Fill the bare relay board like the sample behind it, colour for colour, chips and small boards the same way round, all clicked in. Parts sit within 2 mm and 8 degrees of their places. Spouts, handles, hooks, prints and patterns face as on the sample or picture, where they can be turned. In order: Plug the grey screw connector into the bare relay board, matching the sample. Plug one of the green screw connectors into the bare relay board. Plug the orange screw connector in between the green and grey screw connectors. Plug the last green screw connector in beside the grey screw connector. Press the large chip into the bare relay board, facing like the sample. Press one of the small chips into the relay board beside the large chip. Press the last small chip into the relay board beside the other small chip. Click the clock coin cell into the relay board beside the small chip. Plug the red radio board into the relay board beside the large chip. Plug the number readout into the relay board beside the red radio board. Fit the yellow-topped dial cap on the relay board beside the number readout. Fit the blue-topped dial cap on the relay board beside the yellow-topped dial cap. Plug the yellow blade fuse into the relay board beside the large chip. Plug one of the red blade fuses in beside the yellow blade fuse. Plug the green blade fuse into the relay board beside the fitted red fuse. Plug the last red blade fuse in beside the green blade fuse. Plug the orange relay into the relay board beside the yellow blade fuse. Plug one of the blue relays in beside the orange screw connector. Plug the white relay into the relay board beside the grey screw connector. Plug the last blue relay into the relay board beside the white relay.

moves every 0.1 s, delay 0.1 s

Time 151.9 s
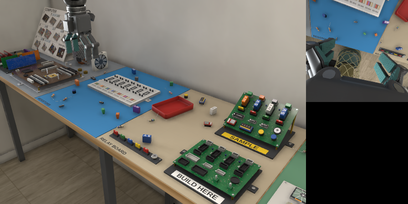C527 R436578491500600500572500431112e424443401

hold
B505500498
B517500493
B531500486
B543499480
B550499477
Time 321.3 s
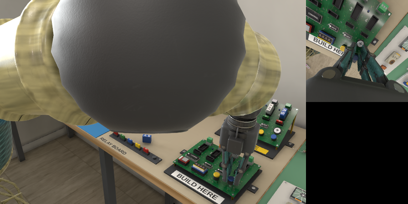C527 R551624386500600500588500452015e498513292

R500502499
hold
R500501500
R500501502
R498500502
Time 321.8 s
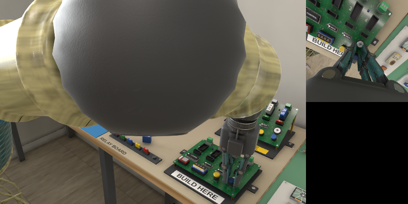C527 R551625386500600500587500452015e499513292

R497500501500499500500e499503496
R498503500500498500500e500505496
R499506500500497500500
R499505500
R499502500500499500500
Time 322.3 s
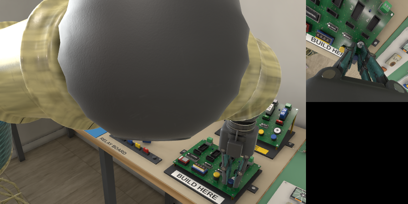C527 R550627386500600500589500455015e499514292

R499501500
hold
R499502500
R499506500500502500500
R500510500500503500500
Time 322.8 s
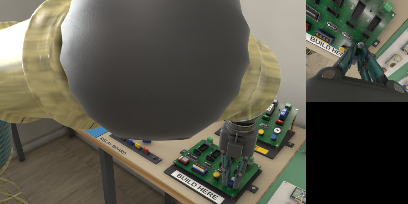C527 R551627386500600500589499454015e499514292

R499512500
R499511500501502500500
R499508499
R499503499e498506495
R499500500e498505495
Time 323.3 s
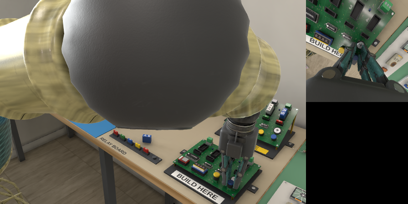C527 R551627386500600500588500453015e499514292

R499498500
hold
hold
R499499501500500500500
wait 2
R499499500
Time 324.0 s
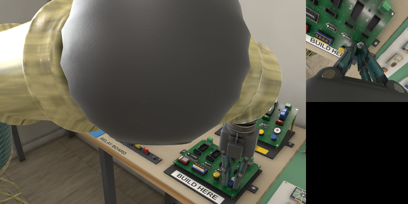C527 R551627386500600501588501453015e499514292

R499499500500500500500
hold
hold
hold
R499499501500500500510
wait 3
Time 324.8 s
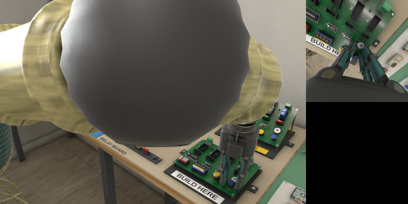C527 R550627386499600501588501453025e499515292

hold
R500498500499501499500
R499494500
R498489501500500500500
R496485502500499500500
R492482506500496500500e496494498
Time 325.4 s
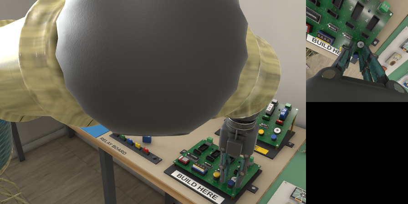C527 R550623386500600500588500453025e498512291

R485480512500492500493e496494499
R475483518500486500500e498491503
R467488524500482500500e502490509
R461494529500478501500e506490513
R457497532500476501500e508490517
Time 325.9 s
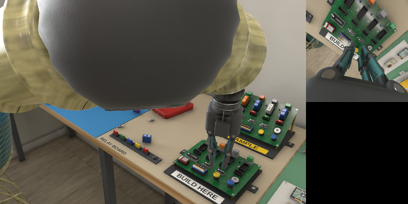C527 R538615395500600500597500475018e498507294

R454499534500475500500e510488523
R453500534500474500500e512487529
R454502534500474501500e513485532
R454504534500474501500e514485536
R454507534501474501500e514485541
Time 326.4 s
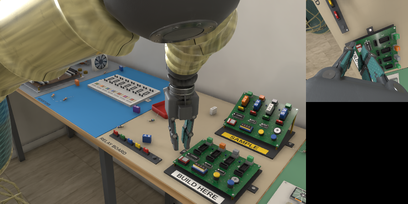C527 R513615413500600499597500523018e505498312

R455509534501475501500e515487545
R457511532501476501500e515490548
R460513529501477501500e513493550
R467514524501481501500e511497544
R475514519501486501500e510501536
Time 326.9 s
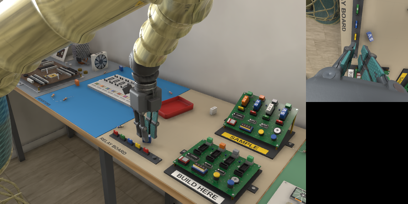C527 R491621430500600499578500563018e512492339

R484511512501491501500e507503524
R491508507501495500500e504503514
R496505503
R499502501
hold
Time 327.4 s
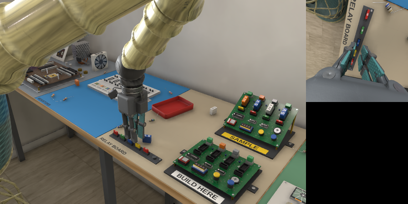C527 R484626435500600500569500572018e514493347

hold
hold
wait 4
R501501499
R502502498
R503505495
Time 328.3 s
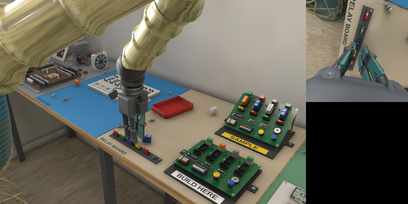C527 R485626434500600500569500572018e514493346

R505509493
R504510493
R503509495
R501506498
R500503500
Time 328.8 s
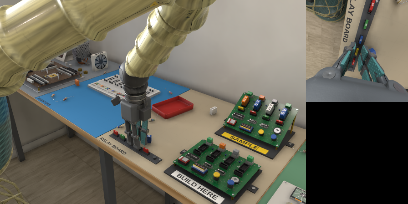C527 R487631431500600500569500572018e515496344

hold
R500500500
R500500500500499500482
hold
hold
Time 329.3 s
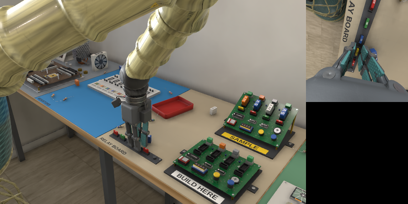C527 R487631431500600500569500573007e516496345

hold
hold
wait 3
R499499500
R499497500
R500492500e498499493
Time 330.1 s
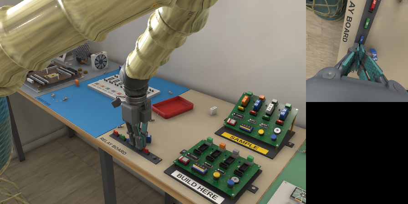C527 R487631431500600500569500573004e515495344

R502486500
R507481498
R513478497
R523478494e491499472
R532479491e492504468
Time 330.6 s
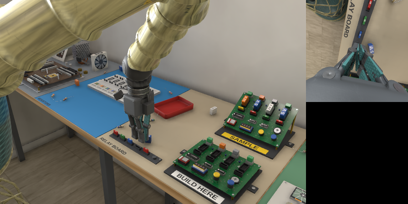C527 R493621430500600501569500573004e511493333

R542483489e493508468
R548488488e494510471
R551494487e496512476
R550498487499501499500e499513482
R546503488
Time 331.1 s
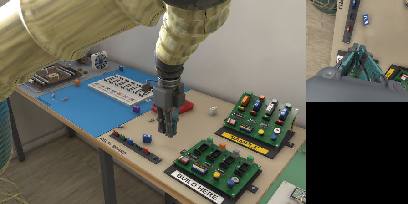C527 R519615423499600500569500572004e509500318

R539507490
R529511493
R519512495
R510511497
R503509499
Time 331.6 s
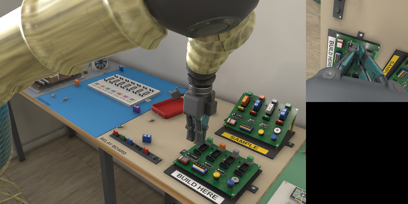C527 R533620419499600500569500572004e510504317

R500505501
R500502501
hold
hold
hold
hold
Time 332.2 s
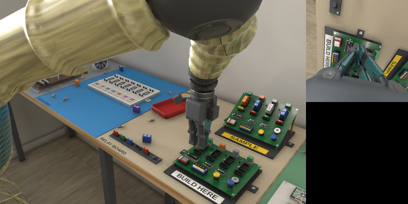C527 R533622419500600500569500572004e511504318

hold
R499501500e501504498
R499503500
R499504500
R499503501
R499502501
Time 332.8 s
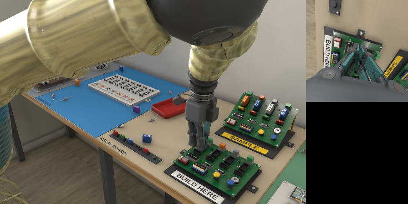C527 R533624419500600500569500572004e511505318

R500502500
R501502500
hold
R499501502
R498501502
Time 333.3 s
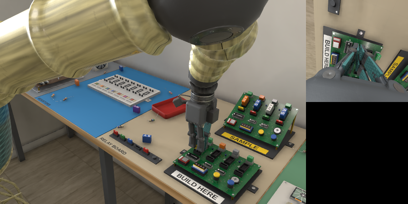C527 R533624419500600500569500572004e512505319

R498501500
R498502499
R498504499501498501500
R499506500500496501500
R499506501
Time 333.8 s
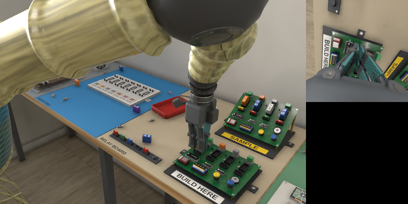C527 R533625419500600500567500574004e512505318

hold
hold
R499514500500502500500
R499522500500503500500
R499522500
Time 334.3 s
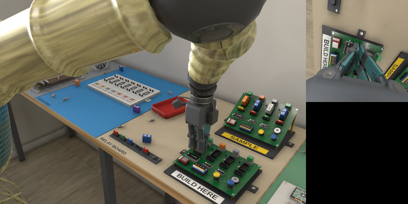C527 R533627419501600500568500573004e512505320

R499517500501501501500e504509502
R499511500e502508498
R499504500e500504498
R499501500e500502499
R499499500e500501499
